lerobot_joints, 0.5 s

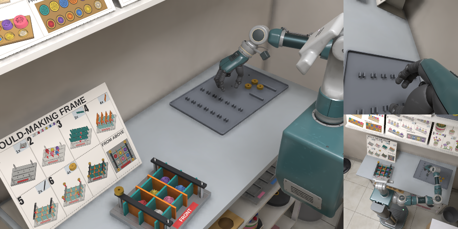R joints 81 73 -80 92 111 -62 -42, 537 -305 106, 0 0 -100, 57 82 0, 38, tips 15 20 124, 24 74 125, 6 73 125, -10 40 66, -21 39 59. Torso joints 664. Base. Camera -220 868 1034, 53 -59 -61, -75 -66 -1
{"j1.pos": 81.0, "j2.pos": 72.6, "j3.pos": -80.5, "j4.pos": 92.4, "j5.pos": 110.7, "j6.pos": -61.5, "j7.pos": -41.7, "grip.pos": 40, "thumb_x.pos": 14.6, "thumb_y.pos": 20.5, "thumb_z.pos": 124.3, "index_x.pos": 23.6, "index_y.pos": 73.6, "index_z.pos": 125.3, "middle_x.pos": 5.9, "middle_y.pos": 73.3, "middle_z.pos": 125.3, "ring_x.pos": -9.5, "ring_y.pos": 40.3, "ring_z.pos": 65.6, "little_x.pos": -21.0, "little_y.pos": 39.0, "little_z.pos": 59.4, "t1.pos": 663.6, "forward.pos": 0.0, "left.pos": 0.0, "turn_left.pos": 0.0}

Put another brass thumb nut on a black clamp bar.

{"j1.pos": 77.9, "j2.pos": 67.7, "j3.pos": -75.9, "j4.pos": 60.7, "j5.pos": 119.7, "j6.pos": -80.2, "j7.pos": -76.1, "grip.pos": 40, "thumb_x.pos": 14.7, "thumb_y.pos": 21.0, "thumb_z.pos": 124.3, "index_x.pos": 23.6, "index_y.pos": 73.6, "index_z.pos": 125.3, "middle_x.pos": 5.9, "middle_y.pos": 73.4, "middle_z.pos": 125.2, "ring_x.pos": -9.6, "ring_y.pos": 40.2, "ring_z.pos": 65.3, "little_x.pos": -21.0, "little_y.pos": 39.6, "little_z.pos": 58.5, "t1.pos": 664.3, "forward.pos": 0.0, "left.pos": 0.0, "turn_left.pos": 0.0}
